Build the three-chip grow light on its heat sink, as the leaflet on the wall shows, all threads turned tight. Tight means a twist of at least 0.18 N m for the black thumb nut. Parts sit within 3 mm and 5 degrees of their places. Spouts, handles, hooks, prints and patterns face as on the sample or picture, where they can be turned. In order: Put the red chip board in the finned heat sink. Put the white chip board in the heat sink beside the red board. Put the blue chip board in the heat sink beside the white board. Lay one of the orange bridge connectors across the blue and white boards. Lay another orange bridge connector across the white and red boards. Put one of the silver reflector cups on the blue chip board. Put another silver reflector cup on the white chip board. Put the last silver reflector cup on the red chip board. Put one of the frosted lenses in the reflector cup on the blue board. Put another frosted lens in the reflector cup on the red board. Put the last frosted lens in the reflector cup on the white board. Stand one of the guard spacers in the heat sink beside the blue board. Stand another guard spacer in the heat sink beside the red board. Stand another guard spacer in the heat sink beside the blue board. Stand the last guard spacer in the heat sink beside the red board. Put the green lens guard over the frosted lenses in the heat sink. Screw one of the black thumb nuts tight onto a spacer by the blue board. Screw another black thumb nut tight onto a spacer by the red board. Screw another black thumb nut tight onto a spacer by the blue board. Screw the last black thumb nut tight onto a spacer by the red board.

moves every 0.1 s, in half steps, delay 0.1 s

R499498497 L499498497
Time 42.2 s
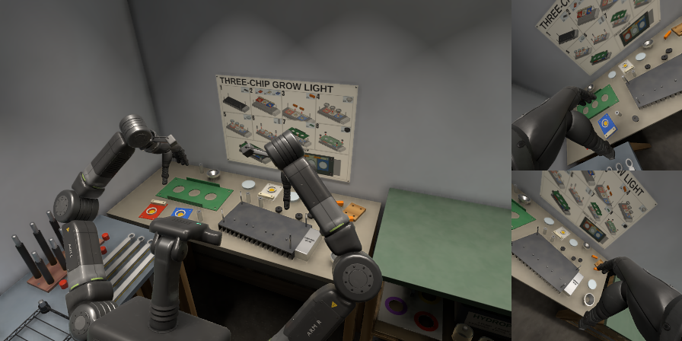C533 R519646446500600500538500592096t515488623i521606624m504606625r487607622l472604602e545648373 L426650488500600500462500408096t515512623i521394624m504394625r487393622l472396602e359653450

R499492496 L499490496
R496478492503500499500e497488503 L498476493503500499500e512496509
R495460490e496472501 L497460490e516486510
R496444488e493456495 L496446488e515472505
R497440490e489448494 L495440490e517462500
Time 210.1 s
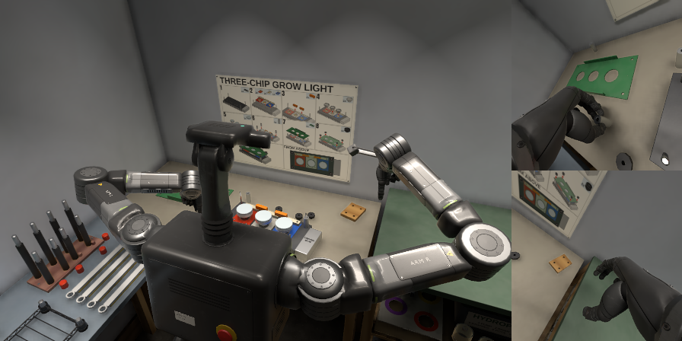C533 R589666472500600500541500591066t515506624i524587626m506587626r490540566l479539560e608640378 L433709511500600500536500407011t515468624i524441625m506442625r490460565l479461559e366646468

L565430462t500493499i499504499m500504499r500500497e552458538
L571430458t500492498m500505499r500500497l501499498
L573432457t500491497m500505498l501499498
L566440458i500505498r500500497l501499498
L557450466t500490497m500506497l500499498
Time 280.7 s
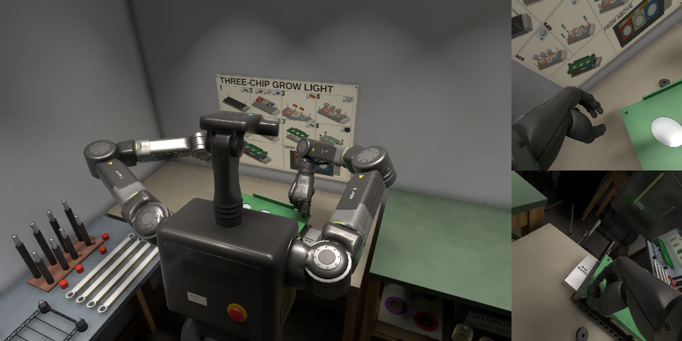C533 R532699487501600500453501412014t515526625i515566626m507544564r490542558l478541552e575631446 L461686527500600500460500409018t515470625i524437626m506437625r490460566l479461560e375631480

R501496498501548503500t500499500i500499500
R501498498501488503500t500499500i500501500
R503498499501432503500t500498500i500501500
R501498498500396500500t501498500i501502500
R501498498500384500500t500496500i500503500
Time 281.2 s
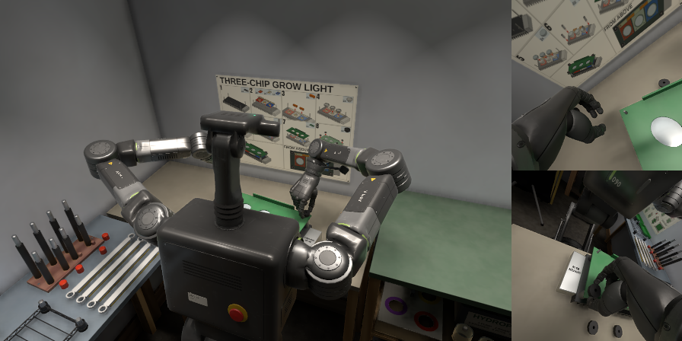C533 R532699487500600500437500422016t514525625i515567626m507545564r490542558l478541552e579631443 L461686527500600500460500408018t515470625i524437626m506437625r490460566l479461560e375631480

R501498498500382500500t500498500i500504500
R503498497500380500500m500499505r500500503l500499502e443490528
R503498499500380500500t501501500i500501500m500499507r500500504l501497503
R503498499500380500500m500499507r500499503l500498505
R501498498500382500500m499500505r500500502e484470498
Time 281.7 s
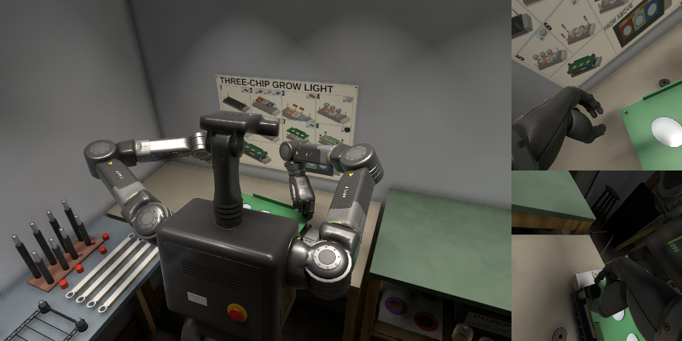C533 R533699487500600500533500406020t514522625i515571626m507543568r490542560l478540554e565630451 L461686527500600500460500408018t515470625i524437626m506437625r490460566l479461560e375631480

R501498498500382500500r500500502l500500503
R501496498500380500500m500500502r500500502
R503498499500380500500r500500502l501500502
R503498499500382500500r500500502
R500498500500382500500e543468465
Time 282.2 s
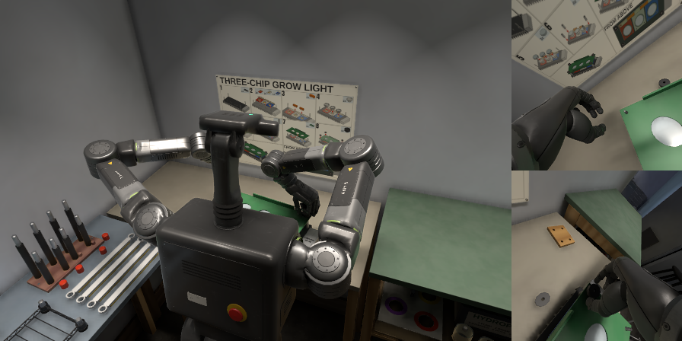C533 R533699487500600500598500479019t515523625i515571626m506543573r490542563l479539558e566623448 L460686527500600500460500408018t515470625i524437626m506437625r490460566l479461560e375631480

R501498498500382500500r500499501
R501498498502382501500
R501498498502382501500r500499501
R501498498502382501500e581500430
R500496500500382500500
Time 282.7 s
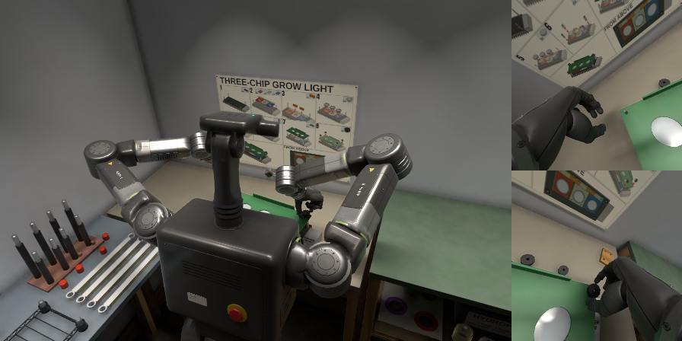C533 R533699487500600500569500573019t515523625i515571626m507543574r490541565l479539559e580618437 L461686527500600500460500409018t515470625i524437626m506437625r490460566l479461560e375631480

R500496500500382500500t500501500i500497500e576510421
R501498498502394501500t500505500i500493500
R501498498501410503500t500505500e534492448
R501500498499422502500t499505500i500493500
R502498501499438502500t499502500i500497499e503478480
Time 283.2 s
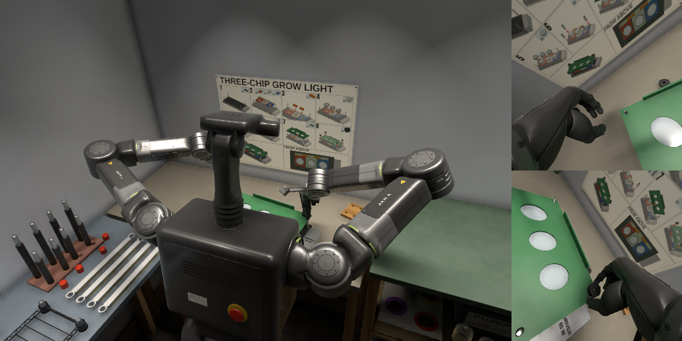C533 R532699487500600500481500598014t516526625i515568626m507543574r490541566l479539559e596619420 L461686527500600500460500408018t515470625i524437626m506437625r490460566l479461560e375631480

R502498501502466501500t500504499i501492498
R502498501502488501500t501508498i502490497m500500497r500500497l500500498
R501498498l501500497
Rt500509498i501491498m500500497
R501498498500504500500m500500497r500500497l501501497
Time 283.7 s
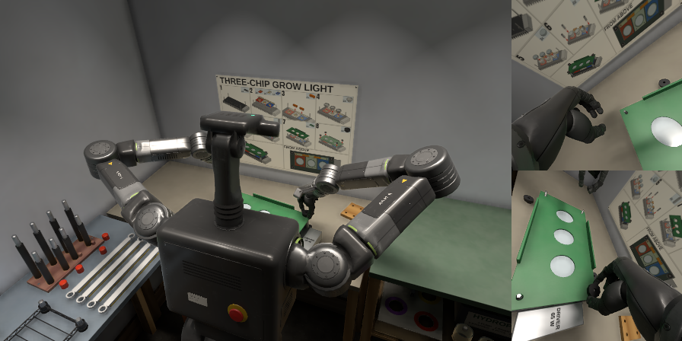C533 R532699487500600500454500589013t516526625i516565626m507543572r490541563l479539558e596616418 L461686527500600500460500408018t515470625i524437626m506437625r490460566l479461560e375631480

R501498496498528499500m500500497e509526505
R501498496500556500500e517556512
R503498499500578500500t501509498m500500497r500500497l500500498e507556528
R503498499502592501500
R503498499501604498500
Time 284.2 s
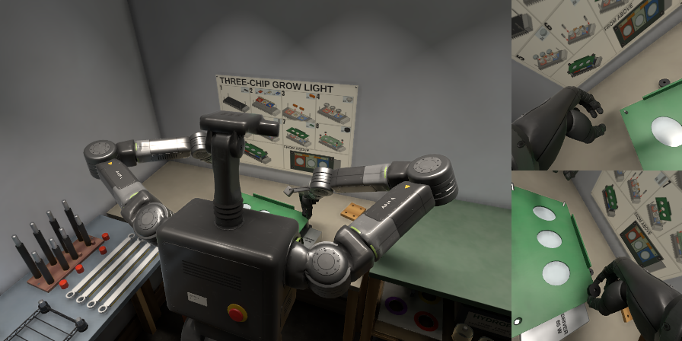C533 R532699487500600500485500599013t515527625i515565626m507543568r491541560l479540554e598624420 L461686527500600500460500408018t515470625i524437626m506437625r490460566l479461560e375631480

R503498499501608498500t501508498m500501498r499501499l500501499e431486577
R503498499500608500500
R503498499500608500500
R503498497500596500500
R501498496499560497500
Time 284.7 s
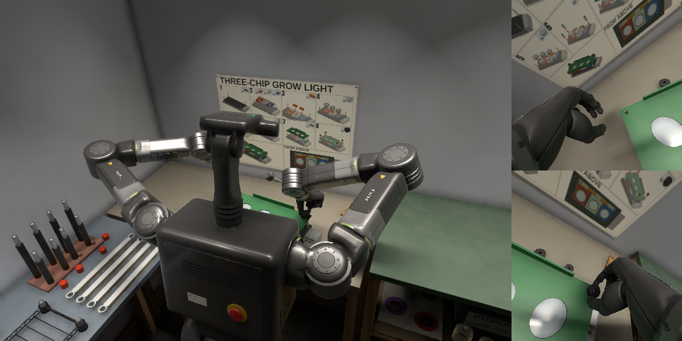C533 R533699487499600500568500573014t515526625i515564626m507544565r490541558l479540553e583624437 L460686527500600500460500408018t515470625i524437626m506437625r490460566l479461560e375631480

hold
hold
hold
R501498498500502500500t504521494i503483494m500500501r500501500
R501498498500518500500t505535486i506469486
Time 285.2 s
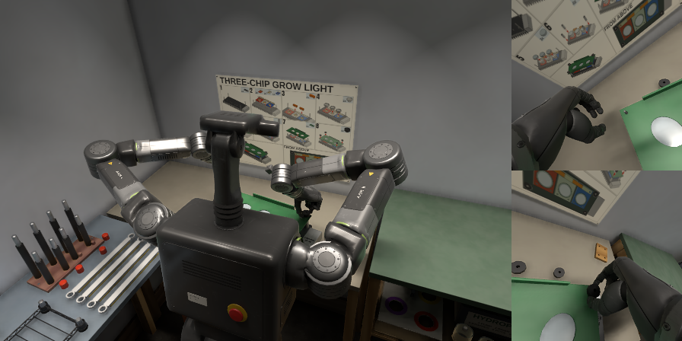C533 R533699487500600500585500553014t515526625i515564626m507544565r490541558l479540553e578624442 L461686527500600500460500409018t515470625i524437626m506437625r490460566l479461560e375631480

R503498499500534500500t507545478i508460478l500501500
R503496499500544500500m500500499r500501499l500501499
R503496499502546501500t507544478i509460478m500501498r500501498
R503496499502544501500
R503496499500544500500l500500499e477504515
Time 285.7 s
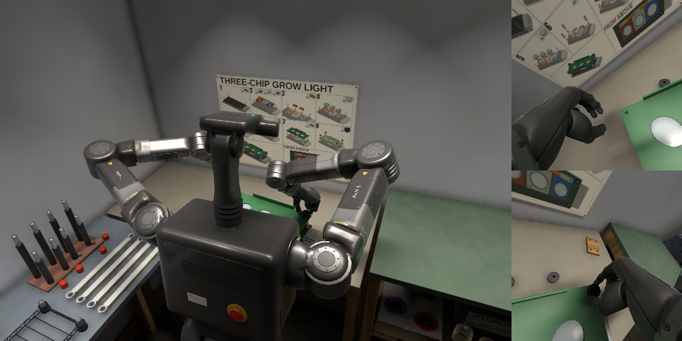C533 R532699487500600500596500528012t515528624i515563625m507545564r490543557l478541552e574626445 L460686527500600500460500408018t515470625i524437626m506437625r490460566l479461560e375631480

R503496499500542500500
R503496499500540500500e474494512
R503496499500538500500e476486508
R503496499500536500500
R503496499502532501500
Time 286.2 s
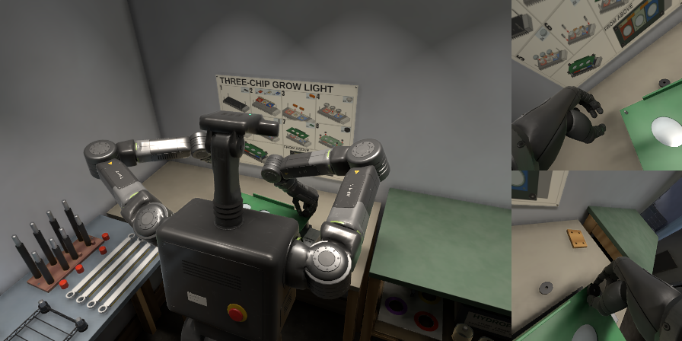C533 R532699487500600500600500494012t515528624i515564625m507545563r490543556l478541551e568626448 L461686527500600500460500409018t515470625i524437626m506437625r490460566l479461560e375631480

R503496499502526501500
R503496499500516500500
R503496499500506500500
hold
hold
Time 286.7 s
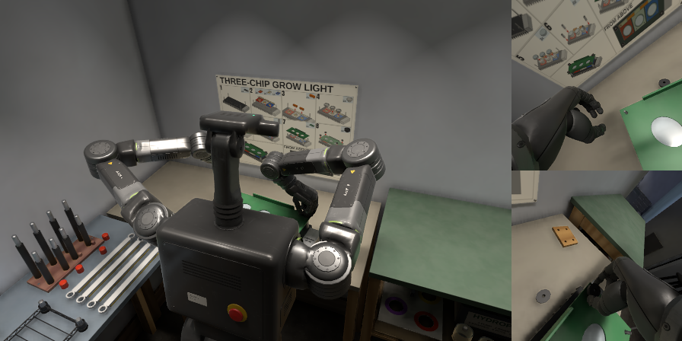C533 R532699487500600500597500476012t515528624i515564625m507545563r490543556l478541551e566627449 L461686527500600500460500408018t515470625i524437626m506437625r490460566l479461560e375631480

R503496499500520500500e486490503
R503496499500538500500e477482504
R503496499502548501500
R503496499502548501500
R503496499500546500500
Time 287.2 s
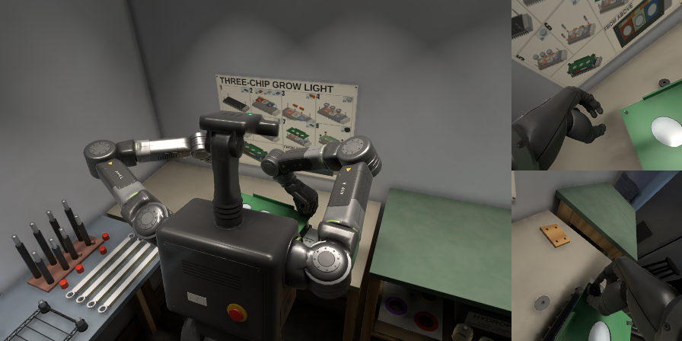C533 R532699487500600500590500457012t515528624i515564626m507545563r490543556l478541551e563625450 L460686527500600500460500408018t515470625i524437626m506437625r490460566l479461560e375631480

R503496499500546500500
R503496499500544500500e494506504
R503496497502542501500
R503496497502538501500
R503496497500538500500
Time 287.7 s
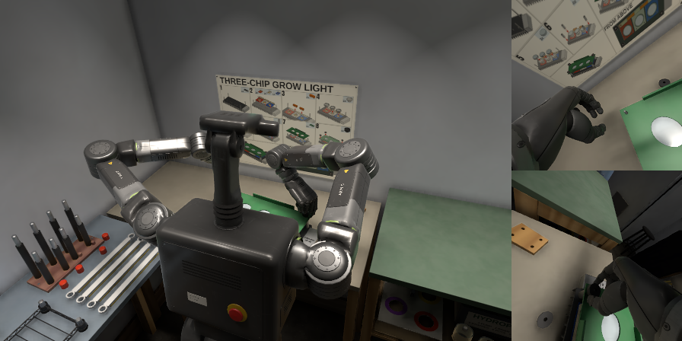C533 R532699487500600500568500427012t515528624i515564625m507545563r490543556l478541551e562627451 L461686527500600500460500408018t515470625i524437626m506437625r490460566l479461560e375631480

R503496499500534500500
R503496499500528500500
R503496497502516501500
hold
hold
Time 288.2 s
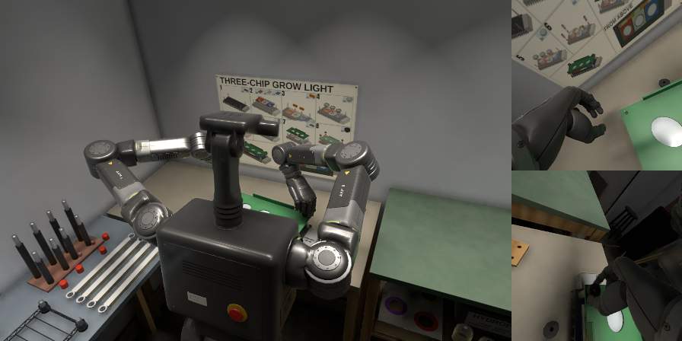C533 R532699487500600500547500412012t515528624i515564625m507545563r490543556l478541551e563629451 L461686527500600500460500408018t515470625i524437626m506437625r490460566l479461560e375631480

R503496497500520500500
R503496497500538500500
R503496499500548500500
R503496497500548500500
R503496497500548500500
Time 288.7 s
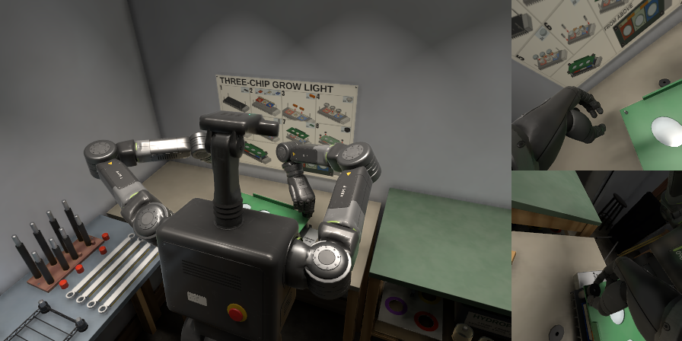C533 R532699487500600500529500404012t515528624i515564626m507545563r490543556l478541551e565630451 L460686527500600500460500408018t515470625i524437626m506437625r490460566l479461560e375631480

R503496497502546501500
R501496496502544501500
R501496496500542500500
R503496499500540500500
R503496497500536500500e514494490
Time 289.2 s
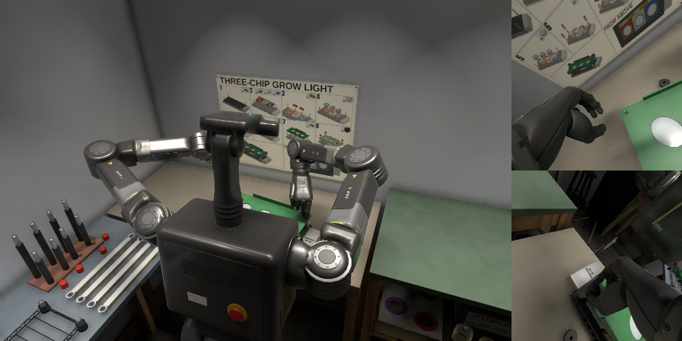C533 R532699487500600500490500400012t515528624i515564625m507545563r490543556l478541551e569632450 L461686527500600500460500408018t515470625i524437626m506437625r490460566l479461560e375631480

R501496496502532501500
R501496496502528501500
hold
hold
R501496496500502500500
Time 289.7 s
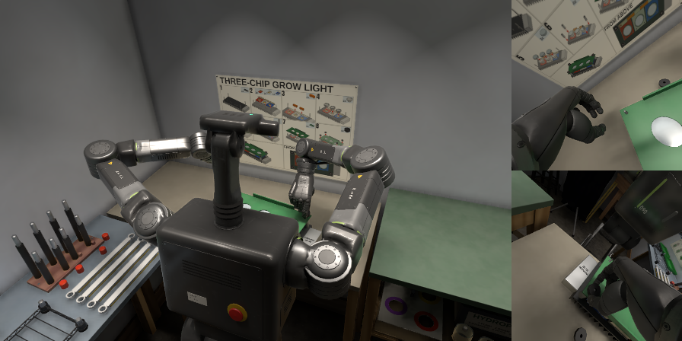C533 R532699487500600500466500406011t515528624i515564626m507545563r490543556l478541551e572631447 L461686527500600500460500408018t515470625i524437626m506437625r490460566l479461560e375631480

hold
hold
R501496496500498500500t504524492i504477492
R501496496500496500500t501500500i500499500
Rt500499500i500501500
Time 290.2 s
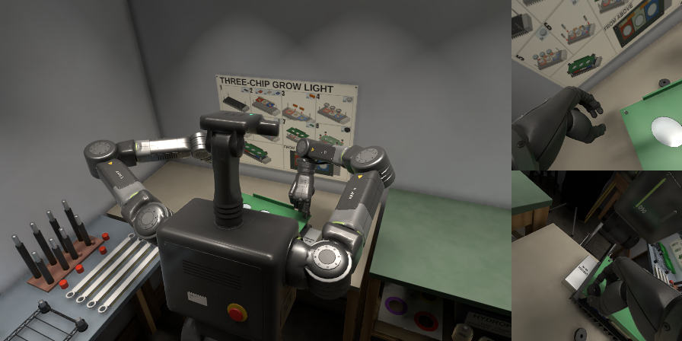C533 R532699487500600500466500406012t515528624i515564626m507545563r490543556l478541551e572632447 L461686527500600500460500408018t515470625i524437626m506437625r490460566l479461560e375631480

Rt500499500i500501500
Rt500499499i500502499
R501498498502492501500t500499499i500502499
R503498499502458501500t500496500i500505500m500498503r500499502l500500502
R501498496500420500500t500497500i500504500m499500506r500498506l500499503
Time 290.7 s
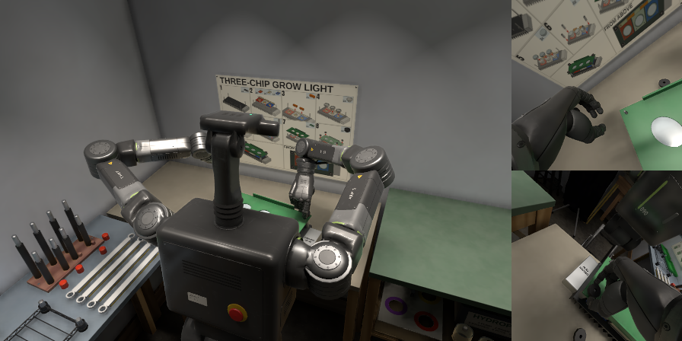C533 R532699487500600500471500404017t515525624i515568625m507545563r490543556l478541551e572631448 L461686527500600500460500408018t515470625i524437626m506437625r490460566l479461560e375631480

R501498498500398500500t500499500i500502500m499500506r500499505l501498506
R501498498500392500500m500500506r500499503
R503498499500390500500m500499504r500500502l500500503
R501498496501392498500m500499504r500500502l500500502e480474501
R501498498500392500500t500500501m500500502r500500502
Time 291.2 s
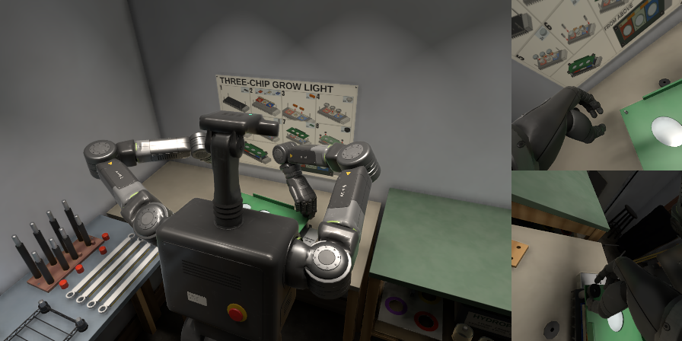C533 R533699487500600500555500417020t515523624i515571625m506543572r490541562l478540557e564630451 L460686527500600500460500408018t515470625i524437626m506437625r490460566l479461560e375631480

R501498498500392500500m500500502r500500502l501499502
R503498499500392500500r500500502e512466483
R503498499500392500500
R503498499500392500500r500499501
R501496498500392500500r500499501
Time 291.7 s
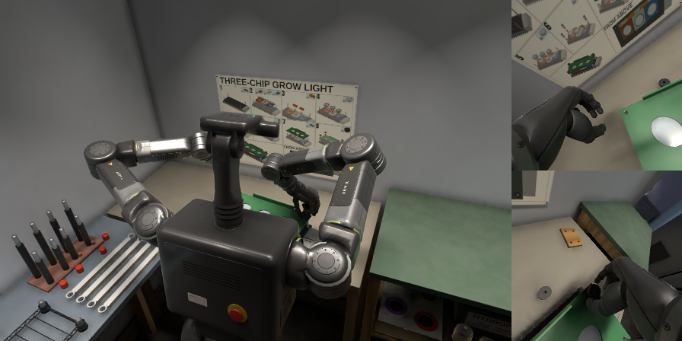C533 R533699487500600500600500495020t515523625i515571625m506543574r490541565l479539559e565622448 L461686527500600500460500408018t515470625i524437626m506437625r490460566l479461560e375632480

R501498498502392501500
R501498498502392501500e563482451
R501498498500392500500
R501496498500392500500
R499500497500394500500e576504432
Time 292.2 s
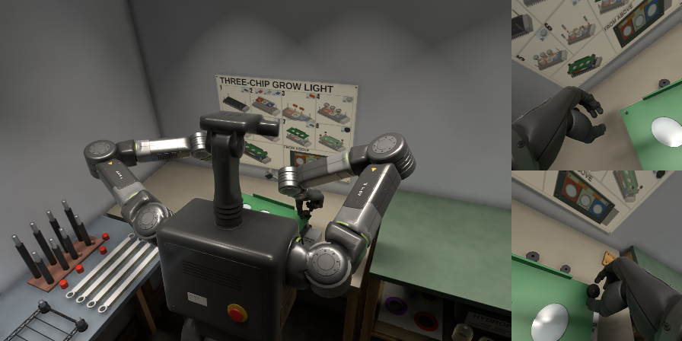C533 R533699487500600500563500578020t515523625i515571625m506543574r490540566l479539559e579617437 L461686527500600500460500408018t515470625i524437626m506437625r490460566l479461560e375631480

R501500498500394500500
R501498498502394501500
R500496500501400503500
R502496501501434503500e523502466
hold
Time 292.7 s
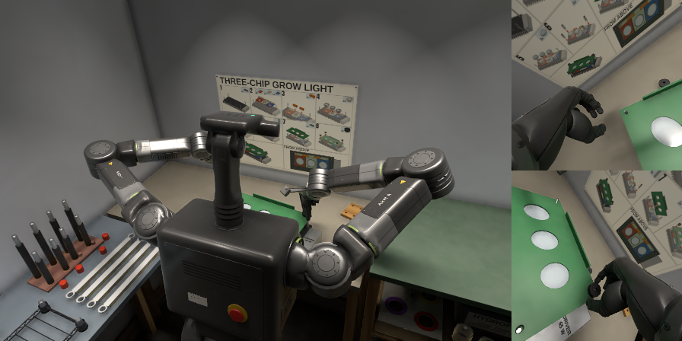C533 R532699487500600500479500598020t515523625i515571625m506543574r490540566l479539559e595619421 L461686527500600500460500408018t515470625i524437626m506437625r490460566l479461560e375631480

hold
R501498498500500500500
Rt500504500i500498500
Rt500506500i500495500
Rt500506500
